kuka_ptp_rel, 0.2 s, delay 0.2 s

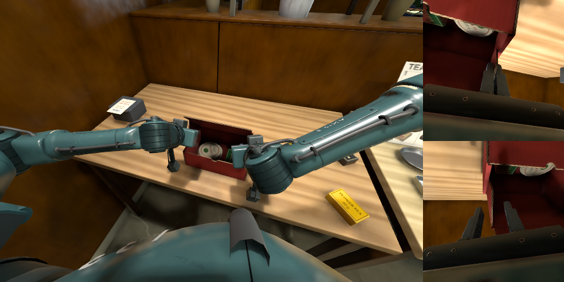R joints 109 17 -122 130 37 -84 114, 439 -47 155, 80 3 -60, -15 98 -15, 39. L joints 63 51 -80 127 24 -73 73, 495 152 124, 75 -11 -65, 14 99 -1, 2. Torso joints 334. Base. Head 9 46. Camera 109 13 504, 69 11 -71, 16 -99 0

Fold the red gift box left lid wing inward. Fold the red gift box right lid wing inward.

R: PTP_REL {A1 0.04, A2 8.80, A3 -1.49, A4 1.34, A5 -7.13, A6 10.23, A7 -20.50}
R: GRIP(88.2)
L: PTP_REL {A1 -0.07, A2 0.02, A3 -0.03, A4 0.00, A5 -0.11, A6 0.06, A7 0.04}
L: GRIP(0.2)
